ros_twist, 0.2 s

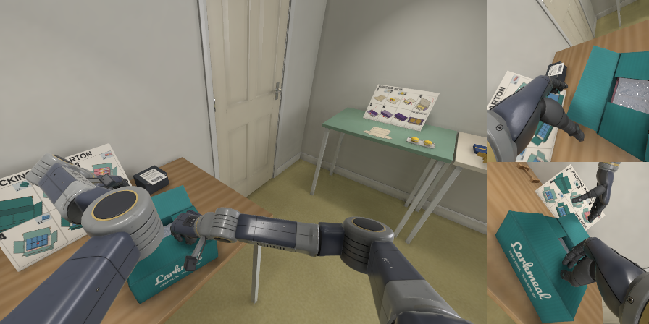R 558 81 126, 29 12 -95, 56 78 27, 10, tips 15 35 124, 21 60 125, 4 60 125, -13 60 121, -27 62 109. L 681 280 201, 0 0 -100, -95 31 0, 96, tips 15 12 123, 21 -104 125, 4 -107 125, -13 -107 122, -28 -103 103. Base. Head -11 33. Camera 121 -18 684, 82 -17 -55, -20 -98 0

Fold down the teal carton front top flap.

right_twist: {linear: {x: 0.000, y: 0.000, z: 0.000}, angular: {x: 0.00, y: 0.00, z: 0.00}}
right_gripper: {position: 0.016}
right_thumb: {thumb_x: 0.000, thumb_y: 0.000, thumb_z: 0.000}
right_index: {index_x: 0.000, index_y: 0.000, index_z: 0.000}
right_middle: {middle_x: 0.000, middle_y: 0.000, middle_z: 0.000}
right_ring: {ring_x: 0.000, ring_y: 0.000, ring_z: 0.000}
right_little: {little_x: 0.000, little_y: 0.000, little_z: 0.000}
left_twist: {linear: {x: 0.005, y: 0.025, z: -0.093}, angular: {x: 0.03, y: 0.00, z: 0.43}}
left_gripper: {position: 0.096}
left_thumb: {thumb_x: 0.000, thumb_y: 0.000, thumb_z: 0.000}
left_index: {index_x: 0.000, index_y: 0.000, index_z: 0.000}
left_middle: {middle_x: 0.000, middle_y: 0.000, middle_z: 0.000}
left_ring: {ring_x: 0.000, ring_y: 0.000, ring_z: 0.000}
left_little: {little_x: 0.000, little_y: 0.000, little_z: 0.000}
cmd_vel: {linear: {x: 0.000, y: 0.000}, angular: {z: 0.00}}
head: {pan: 0.00, tilt: 0.00}
